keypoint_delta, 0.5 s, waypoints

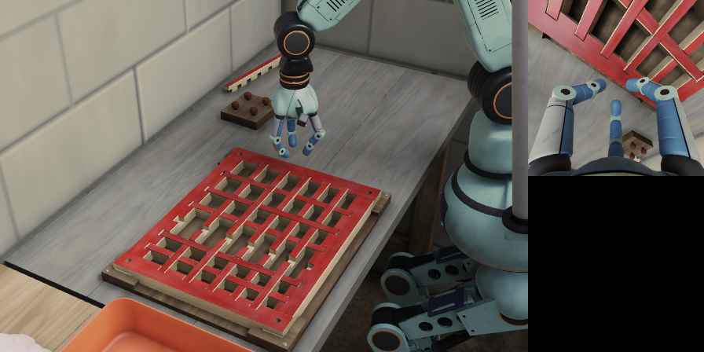R 64 808 1249, 3 100 -2, -93 4 37, 34, tips 0 -25 147, 22 13 147, -21 12 147. Base. Camera 889, 0 58 82, 100 0 0

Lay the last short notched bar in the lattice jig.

R473499689496502494493500509t500500500i500500500m501500500 B500500500
